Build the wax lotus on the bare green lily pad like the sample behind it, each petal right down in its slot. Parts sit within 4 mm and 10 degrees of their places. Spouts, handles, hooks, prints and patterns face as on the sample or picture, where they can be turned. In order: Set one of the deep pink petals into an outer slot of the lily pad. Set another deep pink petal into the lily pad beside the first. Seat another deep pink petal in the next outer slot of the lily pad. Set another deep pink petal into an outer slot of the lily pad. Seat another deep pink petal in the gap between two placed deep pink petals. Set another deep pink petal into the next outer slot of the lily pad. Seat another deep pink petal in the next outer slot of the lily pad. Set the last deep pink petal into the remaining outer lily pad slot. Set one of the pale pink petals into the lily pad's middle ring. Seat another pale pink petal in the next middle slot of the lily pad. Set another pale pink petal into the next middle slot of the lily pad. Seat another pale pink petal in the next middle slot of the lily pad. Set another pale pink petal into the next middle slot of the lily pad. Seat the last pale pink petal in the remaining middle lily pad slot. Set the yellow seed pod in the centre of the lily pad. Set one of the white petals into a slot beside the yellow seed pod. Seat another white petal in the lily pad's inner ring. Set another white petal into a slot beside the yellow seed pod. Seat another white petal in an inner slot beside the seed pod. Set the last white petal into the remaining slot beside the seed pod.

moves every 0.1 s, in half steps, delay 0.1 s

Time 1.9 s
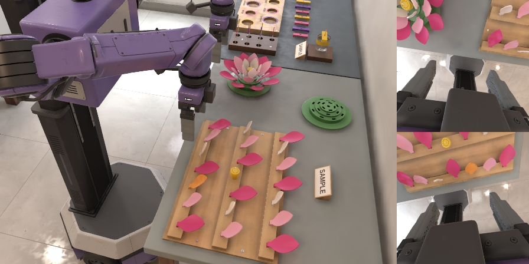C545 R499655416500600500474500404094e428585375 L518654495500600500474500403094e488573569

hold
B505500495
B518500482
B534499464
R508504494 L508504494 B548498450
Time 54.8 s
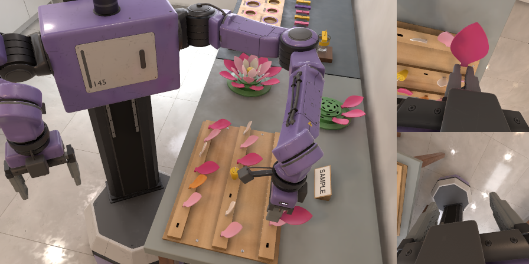C545 R426655368500600500406500465094e351585402 L546682371494600500481499402011e564623452

L590494636502448498500e551498639
L589500638502436498500e539504644
L587502640502430498500e527514651
L587502642502428498500
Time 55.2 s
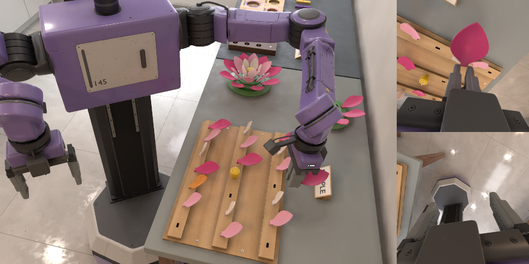C545 R426655368500600500406500465094e351585402 L562680394495600499512499401011e573622475

L585502644502428498500
L585502646504426498500
L581502646504426498500
L577502644504428498500
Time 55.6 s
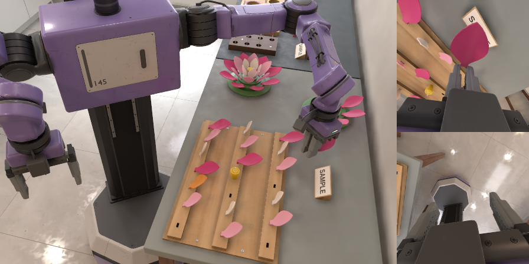C545 R426655368500600500406500465094e351585402 L577680419497600497553499415011e574626501

L564502627502438498500
L551502609502448500500e464520586
Re500500500 L544502592502456500500e467494568
Re500500500 L543502594504454500500e463462566
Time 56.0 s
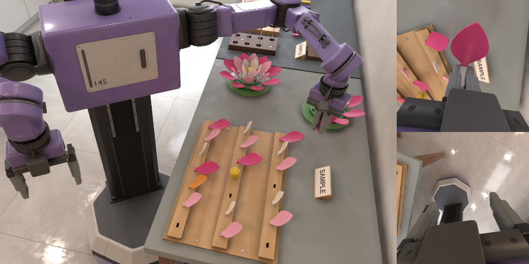C545 R426655368500600500406500465094e351585402 L588680440498600497579499439011e568632521

L549502610504448498500e452438572
L556500629504440498500e442422575
L559498643502432498500e435416569
L561498649502432498500e431420561
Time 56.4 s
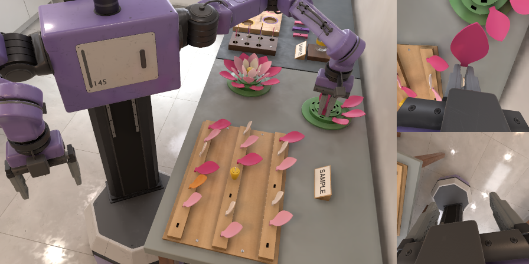C545 R426655368500600500406500465094e351585402 L596681460499600498595500468011e560624534

L559502653504436498500
L557512651504444500500
L553532645502456500500
L546554626502470500500
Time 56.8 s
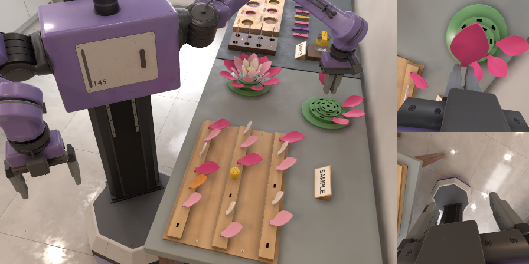C545 R426655368500600500406500465094e351585402 L607681486500600500600500505011e549612544

L530578586500484500500
L516588545
L503578514
L500556502e510520496
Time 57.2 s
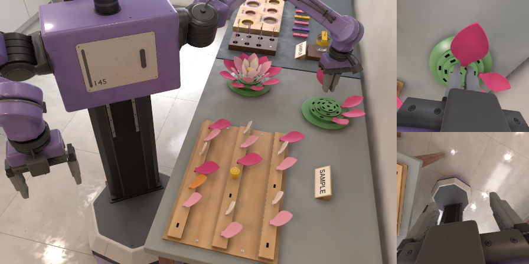C545 R426655368500600500406500465094e351585402 L612694500499600499599501516011e546614547

L498528500
hold
L500502500
hold
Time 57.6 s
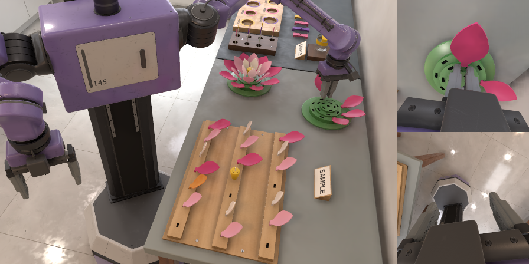C545 R426655368500600500406500465094e351585402 L612700501500600500599500515011e547617546

L500500498
hold
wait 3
L498504500
L498510500
